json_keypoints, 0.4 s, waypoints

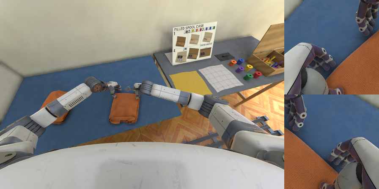R 523 48 39, -9 19 -98, 98 20 -5, 45, tips 15 17 124, 21 77 125, 4 78 125, -12 78 122, -27 80 109. L 532 187 39, -12 -17 -98, -93 35 5, 45, tips 15 -17 125, 21 -77 125, 4 -77 125, -13 -78 122, -28 -80 110. Base. Head 0 57. Camera 120 0 664, 54 0 -84, 0 -100 0
{"right": {"points": [533.4, 24.4, 155.8, 490.7, 41.1, 40.2, 554.6, 54.1, 36.9], "thumb": [14.6, 17.1, 124.1], "index": [20.7, 77.4, 125.3], "middle": [4.1, 77.5, 125.0], "ring": [-12.3, 78.0, 122.1], "little": [-27.2, 79.7, 109.3]}, "left": {"points": [546.6, 207.7, 156.0, 501.6, 198.2, 40.5, 562.4, 175.3, 37.0], "thumb": [14.5, -17.1, 124.7], "index": [20.9, -77.1, 125.3], "middle": [4.2, -77.3, 125.1], "ring": [-12.7, -78.0, 121.5], "little": [-27.6, -79.9, 109.5]}, "base": [0.0, 0.0, 0.000], "head": [0.001, 0.998]}

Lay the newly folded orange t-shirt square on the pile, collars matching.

{"right": {"points": [533.9, 24.4, 137.1, 491.3, 41.3, 21.5, 555.2, 54.2, 18.2], "thumb": [14.5, 16.8, 124.1], "index": [20.7, 77.6, 125.3], "ring": [-12.4, 77.8, 122.0], "little": [-27.2, 79.3, 109.3]}, "left": {"points": [546.5, 208.0, 136.1, 501.5, 198.5, 20.5, 562.5, 175.5, 17.1], "thumb": [14.6, -16.8, 124.7], "index": [21.1, -77.8, 125.3], "middle": [4.1, -77.3, 125.1], "ring": [-12.8, -77.8, 121.5], "little": [-27.6, -79.7, 109.6]}, "base": [0.0, -0.2, 0.000]}
